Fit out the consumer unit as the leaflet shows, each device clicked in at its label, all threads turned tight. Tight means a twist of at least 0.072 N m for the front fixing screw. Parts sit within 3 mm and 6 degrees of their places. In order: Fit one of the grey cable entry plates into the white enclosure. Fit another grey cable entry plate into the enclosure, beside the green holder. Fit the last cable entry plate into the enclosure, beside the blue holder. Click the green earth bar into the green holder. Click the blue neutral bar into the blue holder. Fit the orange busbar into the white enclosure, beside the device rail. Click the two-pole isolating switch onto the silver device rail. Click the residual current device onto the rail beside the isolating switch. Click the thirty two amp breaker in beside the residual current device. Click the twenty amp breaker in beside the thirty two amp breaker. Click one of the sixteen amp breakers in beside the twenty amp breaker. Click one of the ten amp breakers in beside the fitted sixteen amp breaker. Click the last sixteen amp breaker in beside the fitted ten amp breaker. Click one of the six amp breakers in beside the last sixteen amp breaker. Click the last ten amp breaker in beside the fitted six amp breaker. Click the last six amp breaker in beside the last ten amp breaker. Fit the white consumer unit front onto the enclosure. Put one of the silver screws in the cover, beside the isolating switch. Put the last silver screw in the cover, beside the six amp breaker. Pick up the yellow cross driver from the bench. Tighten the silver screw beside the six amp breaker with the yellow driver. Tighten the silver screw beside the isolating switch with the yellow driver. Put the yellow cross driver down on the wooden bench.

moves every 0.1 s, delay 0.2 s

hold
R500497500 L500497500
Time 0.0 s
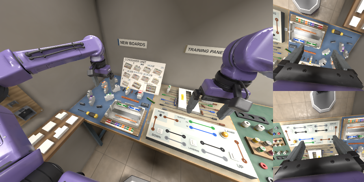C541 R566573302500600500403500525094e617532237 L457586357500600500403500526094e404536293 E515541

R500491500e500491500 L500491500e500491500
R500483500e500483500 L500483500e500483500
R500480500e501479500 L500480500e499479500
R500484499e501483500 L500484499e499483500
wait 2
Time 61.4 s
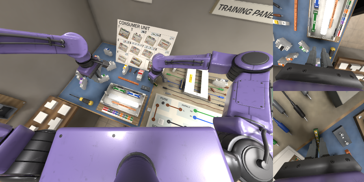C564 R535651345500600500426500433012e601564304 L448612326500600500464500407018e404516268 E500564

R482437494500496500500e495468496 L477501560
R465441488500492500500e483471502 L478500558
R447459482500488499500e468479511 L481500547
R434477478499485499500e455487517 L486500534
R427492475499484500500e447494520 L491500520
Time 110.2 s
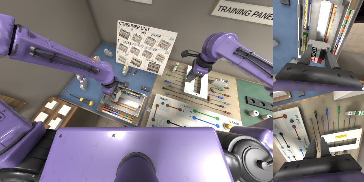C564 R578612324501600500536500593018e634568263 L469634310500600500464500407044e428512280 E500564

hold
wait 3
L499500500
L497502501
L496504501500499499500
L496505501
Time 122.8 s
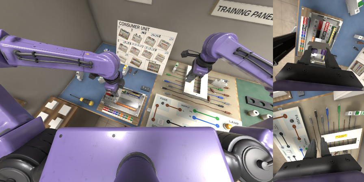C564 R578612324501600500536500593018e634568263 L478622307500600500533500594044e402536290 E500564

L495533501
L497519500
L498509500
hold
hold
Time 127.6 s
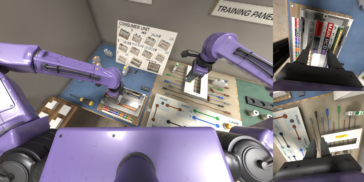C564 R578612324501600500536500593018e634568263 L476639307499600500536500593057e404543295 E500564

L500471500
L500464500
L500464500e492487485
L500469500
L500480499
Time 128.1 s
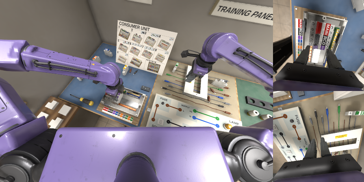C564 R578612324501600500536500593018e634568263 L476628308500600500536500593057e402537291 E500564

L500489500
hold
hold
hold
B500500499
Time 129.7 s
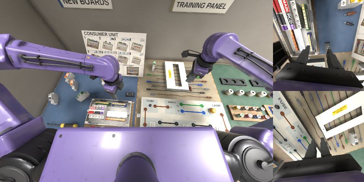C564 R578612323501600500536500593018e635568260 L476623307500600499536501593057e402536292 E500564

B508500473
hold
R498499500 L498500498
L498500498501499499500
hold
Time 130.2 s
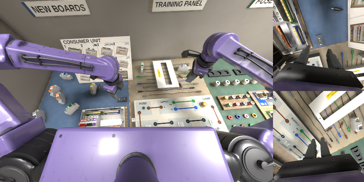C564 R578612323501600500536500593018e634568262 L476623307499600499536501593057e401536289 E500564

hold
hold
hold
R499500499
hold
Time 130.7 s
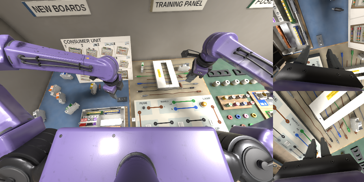C564 R578612324501600500536500593018e634568263 L476623307500600500536500593057e400536288 E500564

hold
hold
L490500504500504500500
L479500509500508500500
L463501517500513500500
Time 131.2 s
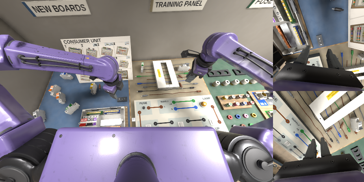C564 R577612324501600500536500593018e634568263 L475623307500600500536500593057e400536288 E500564

L451501522500517500500
L442502527500521500500e457532469
L437502529500523500500e459535466
L434502529500524501500e464534465
L433502530500524501500e471531467
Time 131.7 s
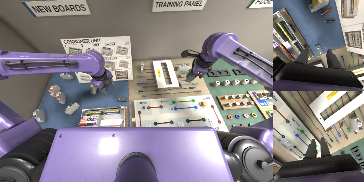C564 R578612324501600500536500593018e634568263 L456623316501600500558499582057e385546278 E500564

L433501530500525501500
L434502531500525501500
L433502531501525501500
L433502530501525501500
L433501530501524501500
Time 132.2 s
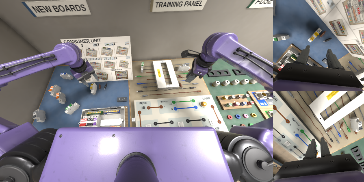C564 R578612324501600500536500593018e634568263 L429624329501600500582500557057e375558266 E500564

L433501530500524501503
L434501531500524501500
L433501531500525501500
L434501531501525501500
L433501531501525500500
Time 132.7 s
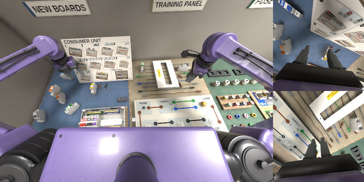C564 R577612324501600500536500593018e634568263 L402625341501600499597500526060e373561263 E500564

L434502531501524500500e506503517
L436503531501524500500
L443511527501521501500
L453518523501518501500
L468523516501512501500
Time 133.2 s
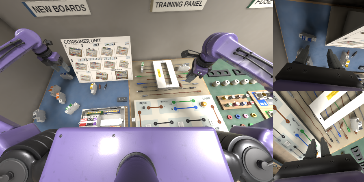C564 R578612324501600500536500593018e634568263 L376626353501600499600499492060e376562270 E500564

L482523510501507501500
L493516504
hold
hold
hold
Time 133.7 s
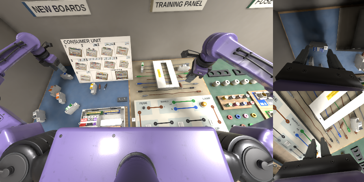C564 R578612324501600500536500593018e634568263 L367634357500600500598500481060e378564276 E500564

L501500501
hold
hold
hold
hold
L500504498500496500500
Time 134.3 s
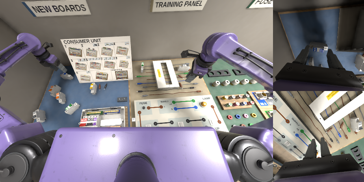C564 R577612324501600500536500593018e634568263 L367634358500600500598500481060e378564276 E500564

L501510497500492500500
L501518497500492500500
L501522498
L500523499500498500500
L500519500
L500513500
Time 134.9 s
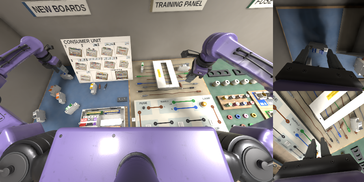C564 R577612324501600500536500593018e634568263 L368640357500600500599500489060e378566276 E500564

hold
hold
hold
L500500500500500500460
L500500500500500500460
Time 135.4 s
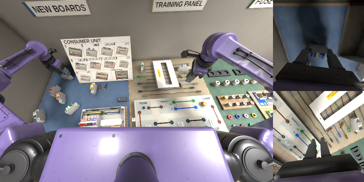C564 R577612324501600500536500593018e634568263 L368644357500600500599500489060e379567277 E500564

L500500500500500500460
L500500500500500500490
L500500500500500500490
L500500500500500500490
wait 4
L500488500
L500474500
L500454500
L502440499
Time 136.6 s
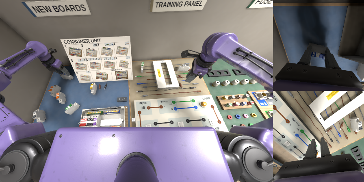C564 R578612324501600500536500593018e634568263 L368643357500600500599500489044e379566276 E500564

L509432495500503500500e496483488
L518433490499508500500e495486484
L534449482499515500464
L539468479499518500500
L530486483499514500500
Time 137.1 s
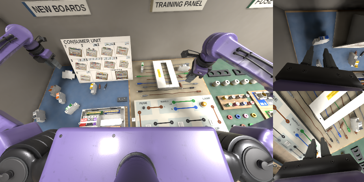C564 R577612324501600500536500593018e634568263 L371618355500600501599500484034e376560270 E500564

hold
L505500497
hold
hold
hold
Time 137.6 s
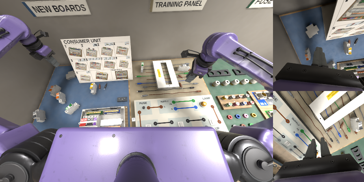C564 R577612324501600500536500593018e634568263 L380613350500600500595500470000e375559267 E500564

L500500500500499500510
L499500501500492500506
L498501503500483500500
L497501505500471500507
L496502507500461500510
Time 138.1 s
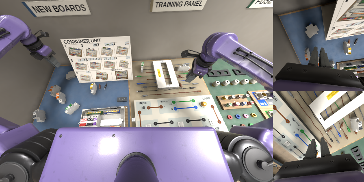C564 R577612324501600500536500593018e634568263 L380613350500600500597500474002e375559267 E500564

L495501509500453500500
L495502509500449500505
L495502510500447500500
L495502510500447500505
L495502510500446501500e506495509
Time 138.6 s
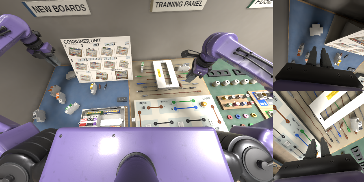C564 R577612324501600500536500593018e634568263 L378614354500600499592500539017e377556270 E500564

L494502509500446501505
L494503509500446501500
L494503509501446500505
L495502510501446500500
L495502510500446500505
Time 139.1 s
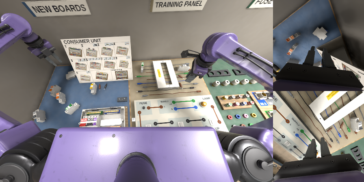C564 R577612324501600500536500593018e634568263 L376615357500600499546501589032e380554274 E500564

L495502510500446500500e509495512
L494502510500446500505
L494503510500446500500
L494502509500446500505
L495502509500446500500
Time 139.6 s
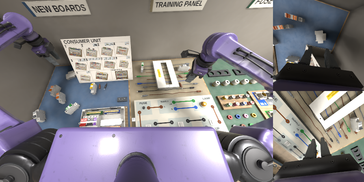C564 R577612324501600500536500593018e634568263 L373616362500600500470500596042e383551279 E500564

L495502509500446501505
L495502510500446501500e511498513
L494502510500446500505
L494503510500446500500
L494504509500447500504
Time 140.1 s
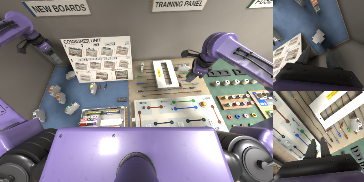C564 R577612324501600500536500593018e634568263 L371617366500600500412500548057e388549285 E500564

L495512509500449500500
L496522508500454500500
L497537506500465500500
L497548504500477500500
L498555502
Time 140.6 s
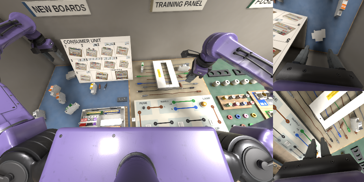C564 R577612324501600500536500593018e634568263 L369621369500600500403500477061e393552291 E500564

L499554501e501527508
L500545500
L500533500
L500519500
hold
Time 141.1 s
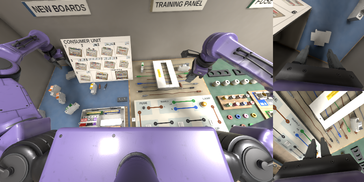C564 R578612324501600500536500593018e634568263 L369642370500600499407500463061e394562295 E500564

hold
hold
hold
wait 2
L498507501500499501500
L497514502501498501500
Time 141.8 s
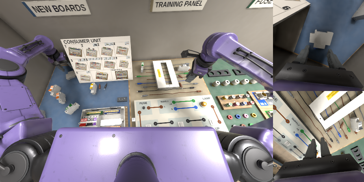C564 R577612324501600500536500593018e634568263 L369645370500600500407500464061e395563295 E500564

L497521502
L498523501
L499522501500499500500
L500519500
L500513500
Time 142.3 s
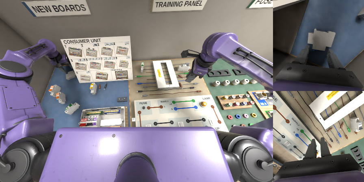C564 R577612324501600500536500593018e634568263 L368653371500600500408500462061e396568297 E500564

hold
hold
hold
L500500499500500500460
L500500499500500500460
L500500500500500500460
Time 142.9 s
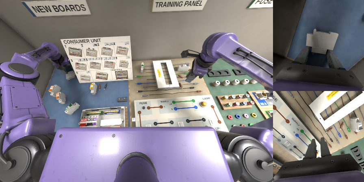C564 R577612324501600500536500593018e634568263 L368656371500600500408500462061e397570298 E500564

L500500500500500500490
L500500500500500500490
L500500500500500500490
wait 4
L500487500
L500474500
L500457500
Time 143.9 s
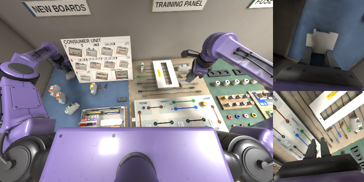C564 R577612324501600500536500593018e634568263 L368656371500600500408500461044e397570298 E500564

L501447498
L501442494
L500443485e484463476
L500457464e472460457
L501473443e462464437
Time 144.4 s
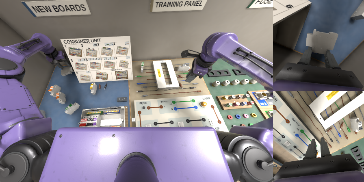C564 R577612324501600500536500593018e634568263 L368638370499600501408500461044e393556292 E500564

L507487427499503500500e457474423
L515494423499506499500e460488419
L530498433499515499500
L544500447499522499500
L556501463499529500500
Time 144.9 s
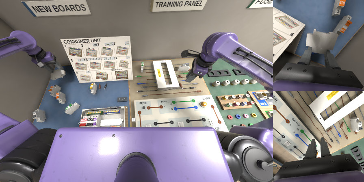C564 R578612324501600500536500593018e634568263 L370628346499600501406499465044e378547264 E500564

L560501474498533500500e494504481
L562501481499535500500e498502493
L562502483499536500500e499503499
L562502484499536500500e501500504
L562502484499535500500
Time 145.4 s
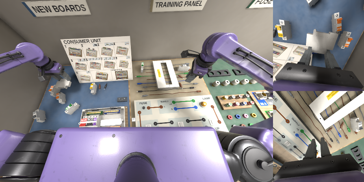C564 R577612324501600499536500593018e634568263 L392629332499600501400499506044e374548254 E500564

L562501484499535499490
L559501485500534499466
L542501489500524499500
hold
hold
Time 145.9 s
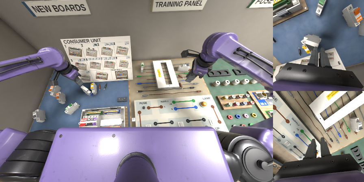C564 R577612324501600500536500593018e634568263 L417629326499600500415499553000e377545259 E500564

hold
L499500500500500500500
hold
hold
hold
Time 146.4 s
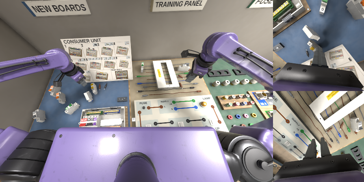C564 R578612324501600500536500593018e634568263 L420629325499600501419499559000e377544260 E500564

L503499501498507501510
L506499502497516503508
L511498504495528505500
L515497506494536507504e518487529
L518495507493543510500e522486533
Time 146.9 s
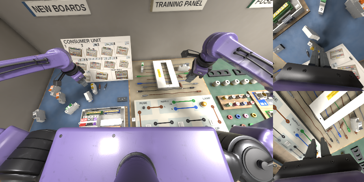C564 R578612324501600500536500593018e634568263 L421629326497600499425499566006e379542263 E500564

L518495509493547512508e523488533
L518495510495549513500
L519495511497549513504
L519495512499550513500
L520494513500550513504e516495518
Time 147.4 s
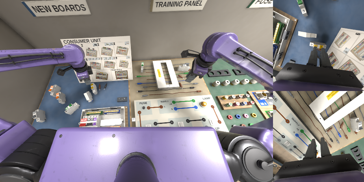C564 R577612324501600500536500593018e634568263 L428627329480598497478499598018e389537276 E500564

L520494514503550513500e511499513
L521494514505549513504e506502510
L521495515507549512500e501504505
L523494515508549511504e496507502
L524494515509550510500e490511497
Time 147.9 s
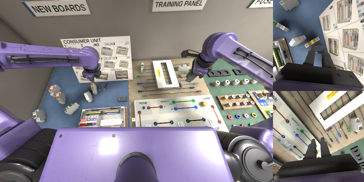C564 R577612324501600500536500593018e634568263 L436625334466592519548499588026e393536282 E500564

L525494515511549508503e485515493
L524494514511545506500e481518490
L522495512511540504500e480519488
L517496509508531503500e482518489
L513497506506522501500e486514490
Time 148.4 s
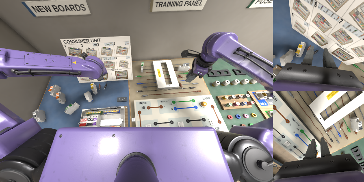C564 R577612324501600500536500593018e634568263 L446622341479583551593500537033e388541280 E500564

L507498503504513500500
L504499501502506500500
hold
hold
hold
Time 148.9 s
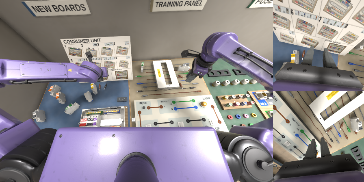C564 R578612324501600500536500593018e634568263 L451621343492579561599500512033e385545277 E500564

B499500501
B495500510
B486500527
R499499499 L499499498 B477499548
L497498496 B469498563
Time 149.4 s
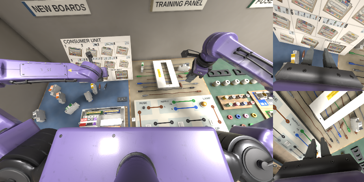C564 R577612323501600499536500593018e633568263 L451621342492579560599500512033e384545274 E500564

R497498497 B466498570
R498499499 B467498566
B473498556
B481499540
L502501503 B491499519
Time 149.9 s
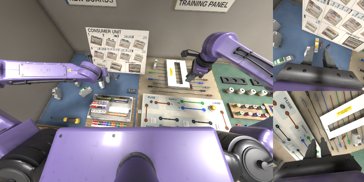C564 R577612324501600500536500593018e634568264 L450621343492579561599500512033e385545277 E500564

R502501502 L502502503
R502501501
L502501502
hold
hold
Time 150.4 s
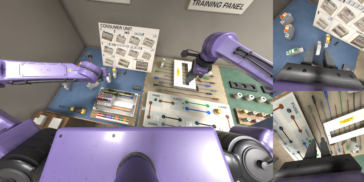C564 R577612324501600499536500593018e634568263 L450621342492579561599500512033e385545277 E500564

hold
hold
hold
L501512499 B500500500
L501525498
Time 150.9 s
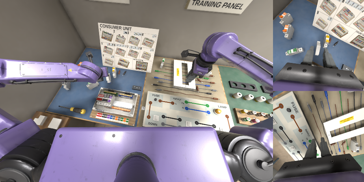C564 R578612324501600500536500593018e634568263 L451621343492579561599500512033e385545277 E500564

L501539500500501500500
L501545505e507517521
L500540509
L500531510
L500517508
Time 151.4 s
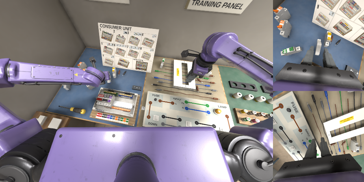C564 R578612324501600500536500593018e634568263 L451633343492579561599500512033e388549284 E500564

L500508504
hold
hold
hold
hold
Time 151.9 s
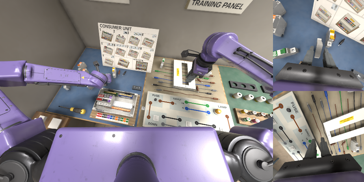C564 R578612324501600500536500593018e634568263 L451640346493579561599500512033e389551286 E500564

hold
L499504504
L498510508
L498515512
L498516512
L499515512
L499512510
